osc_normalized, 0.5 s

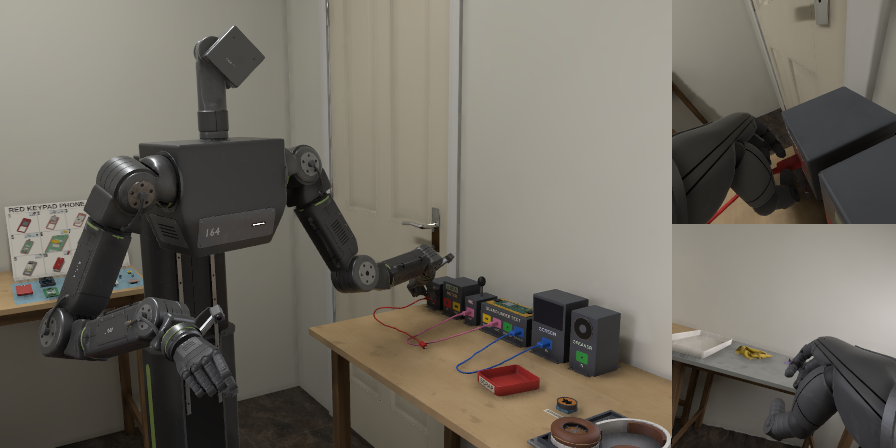R 483 -265 204, 62 24 -75, 76 -42 50, 17, tips 14 18 90, 14 60 92, 6 37 62, -8 34 55, -18 33 50. L 59 735 34, 10 41 -91, 97 -24 0, 8, tips 12 -25 89, 15 -53 92, 5 -38 53, -8 -36 47, -19 -35 43. Base. Camera 1223 -756 623, -71 68 -18, 69 72 -2

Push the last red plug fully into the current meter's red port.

[0.000, 0.000, 0.000, 0.000, 0.000, 0.000, 0.57, 0.000, 0.000, 0.000, 0.000, 0.000, 0.000, 0.000, 0.000, 0.000, 0.000, 0.000, 0.000, 0.000, 0.000, 0.000, -0.081, -0.324, 0.565, 0.118, 0.243, -0.019, 0.70, 0.007, -0.003, 0.004, 0.000, 0.000, 0.000, 0.000, 0.001, 0.035, 0.000, 0.003, 0.028, 0.005, 0.013, 0.032, 0.000, -0.002, 0.000]
